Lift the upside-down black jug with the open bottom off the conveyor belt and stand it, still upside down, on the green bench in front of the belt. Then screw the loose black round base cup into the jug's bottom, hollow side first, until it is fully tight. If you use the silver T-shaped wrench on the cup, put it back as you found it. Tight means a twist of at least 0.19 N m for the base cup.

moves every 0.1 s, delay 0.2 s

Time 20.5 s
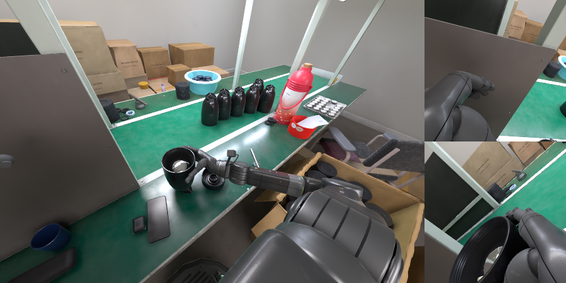C542 R480609336406513469468500595096t516469611i521625611m504625612r488625609l471621588e605596301 L426537288548561563580500440096t515512623i521394624m504394625r487393622l472396602e378562207

R527480511502506490500
R522475511504508486500
R516473510504509484500
R510473508504509484500
R507476506503508485500
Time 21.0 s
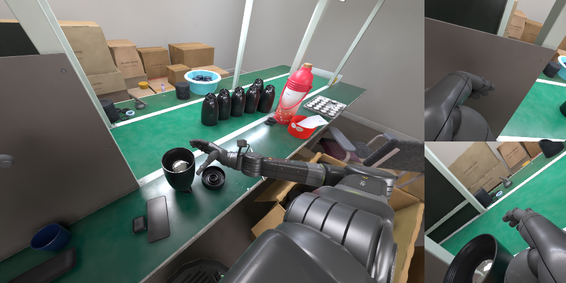C542 R491601342407531478478501597096t516469611i521625612m504625612r488625609l471621588e613574304 L426537288548561563580500440096t515512623i521394624m504394625r487393622l472396602e377562207

R504485503503505490500
R502493501
hold
R500499500500500500500
hold
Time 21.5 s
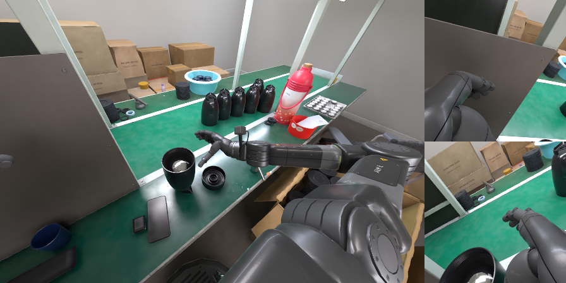C542 R493595344411544487485500599096t516469611i521625612m504625612r488625609l471621588e614563307 L426537288548561563580500440096t515512623i521394624m504394625r487393622l472396602e377562207

hold
Ri500499501
Rt500504504i501495505m501497503r499492503l500498502
Rt502510507i502488509m502491507r499459507l501479514
Rt498516510i503486510m502485511r501423483l505440513
Rt501515508i502486508m502485510r503428460l508424484
Rt502510505m501489506r502459453l507443460
